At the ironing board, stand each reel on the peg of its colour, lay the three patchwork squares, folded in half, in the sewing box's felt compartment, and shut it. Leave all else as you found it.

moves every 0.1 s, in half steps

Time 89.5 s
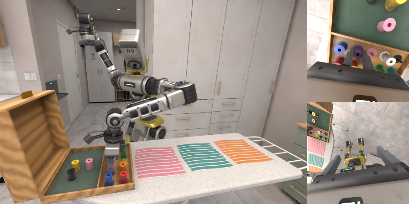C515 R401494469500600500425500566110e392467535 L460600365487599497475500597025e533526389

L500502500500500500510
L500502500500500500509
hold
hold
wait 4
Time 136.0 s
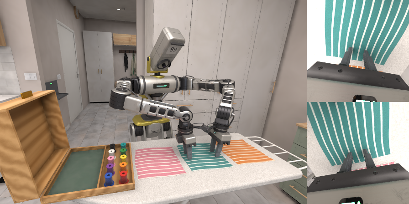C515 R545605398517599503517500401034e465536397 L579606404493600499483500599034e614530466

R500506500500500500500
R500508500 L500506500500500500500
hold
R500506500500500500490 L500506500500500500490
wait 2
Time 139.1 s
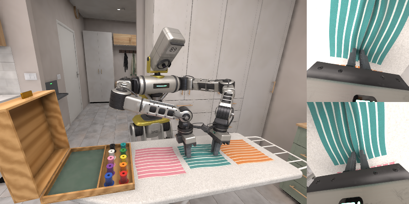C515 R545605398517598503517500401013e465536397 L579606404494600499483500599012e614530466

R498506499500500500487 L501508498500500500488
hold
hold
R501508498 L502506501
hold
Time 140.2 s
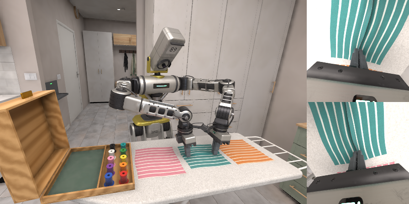C515 R545605398517598503517500401002e464536397 L579606404494600499483500599002e614530466

R499488497 L503490499
R501480498502500501500 L500480500501502503500
R501478498 L500476500
R501470498 L502468501500500500500
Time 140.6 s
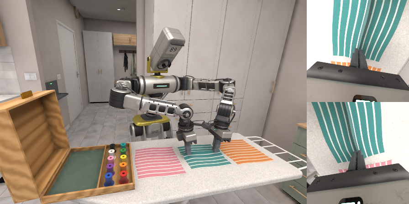C515 R545602398517599504517501401002e464535397 L579602404492600499484500599002e614528467

R500460500 L500460500
R500456500 L500456500
R500458500 L500458500
R501456498 L500458500
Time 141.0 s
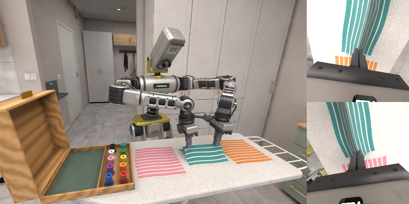C515 R545592398517599503517501401002e464530397 L579592404493600499483500599002e615524468

R498456499 L500458500e498472503
R500456500 L501456498
R500458500e503472502 L500456500
R500458500 L502458501
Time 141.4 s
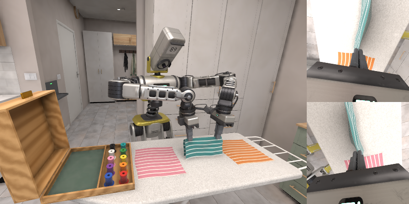C515 R545582398517599503517501401002e463525397 L579582404493600499483500599002e615519469

R500458500 L502456501
R500458500 L500456500
R500456500 L501458498
R500456500 L500458500
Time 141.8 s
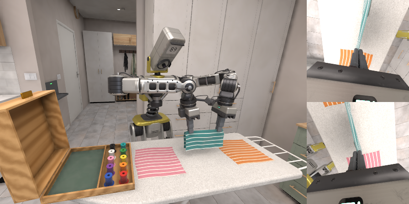C515 R545572398517598503517501401002e463521398 L579572404493600499483500599002e614515470

R500460500 L500460500
R500476500 L500476500
L500492500
hold
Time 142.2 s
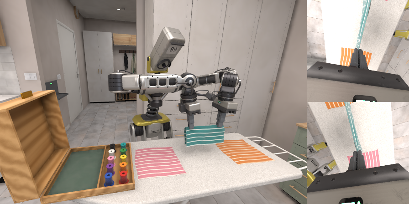C515 R545568398517599504517501401002e464518398 L579568404493600499483500599002e614513470

hold
hold
hold
hold
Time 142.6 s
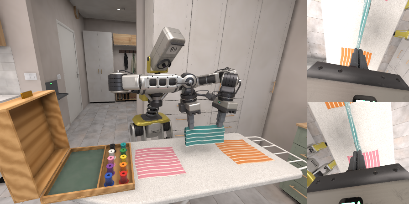C515 R545568398517599504517501401002e464518398 L579568404493600499483500599002e614513470

hold
hold
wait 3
B500500498
B500500493
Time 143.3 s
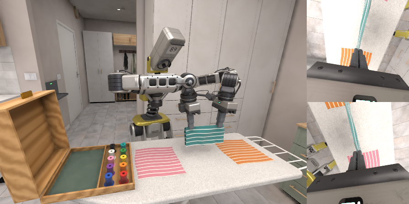C515 R545568398517599504517501401002e463519398 L579568404493600499484500599002e614513470

B500500485
B500500475
R498500499500502500500 L498500499 B500500466
B500500458
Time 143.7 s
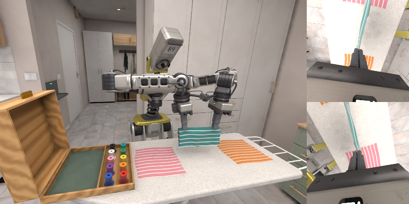C515 R535568394517599502507501400002e456519401 L570568397493600500492500600002e611513462

R498500499 B500500451
B500500445
R498500499 L498500499 B500500439
B500500433
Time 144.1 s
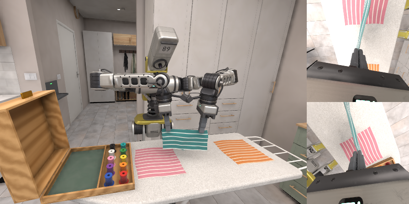C515 R515568390517599499490501401002e439519410 L550568387493600501510500600002e602513444

B500500428
B500500424
B500500422
B500500420
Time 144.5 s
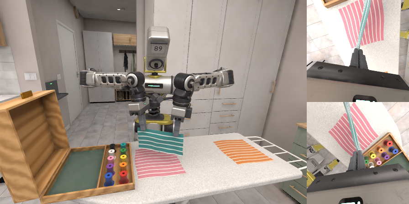C515 R488568390517598495467501406002e419519427 L521568379493600503533500594002e585513423

R498500502 B500500419
B500500420
B500500421
L500500500 B500500423
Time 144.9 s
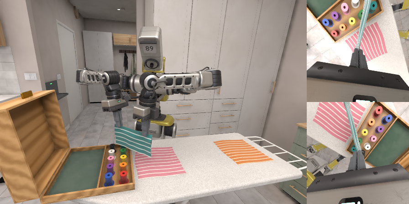C515 R460568398515598491445501417002e402519450 L490568378494600504555500584002e563513405

R500500500500500502500 B500500426
B500500430
L502500499 B500500435
B500500441
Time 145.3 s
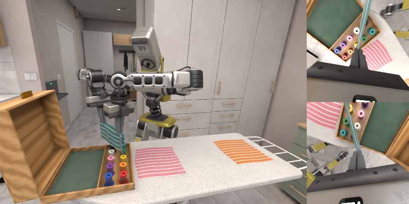C515 R438568409512599488429500430002e393518473 L463568384495600505571500570002e540513394

B500500448
R502498499 L502500499 B500500455
B500500462
B500500470
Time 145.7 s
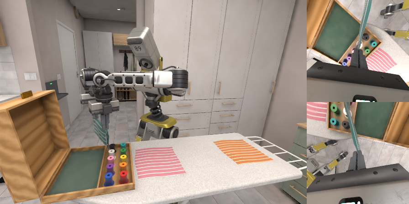C515 R427568417511599487421500439002e390518489 L449568389496600506579500561002e524513390

L502500499 B500500479
B500500488
R502500499 L503500498
hold
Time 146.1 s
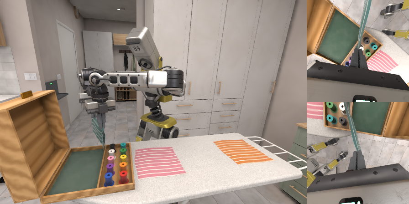C515 R424568420510599486418500442002e389518494 L445568392496600506582500558002e519513389

hold
hold
hold
R500500500 L500500500
